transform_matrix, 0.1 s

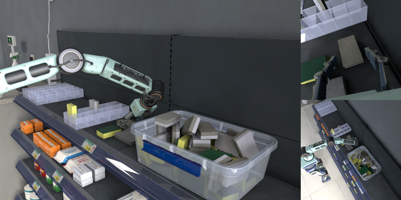R 691 -4 35, 7 71 -70, 100 -9 1, 85. Camera -30 -952 480, 64 72 -27, 75 -67 1
matrix: 0.053 0.996 0.069 0.691 0.700 -0.086 0.709 -0.004 0.713 0.010 -0.702 0.035; gripper: 0.085

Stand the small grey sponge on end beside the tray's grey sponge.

matrix: 0.053 0.996 0.070 0.691 0.701 -0.087 0.708 -0.004 0.712 0.011 -0.702 0.036; gripper: 0.045
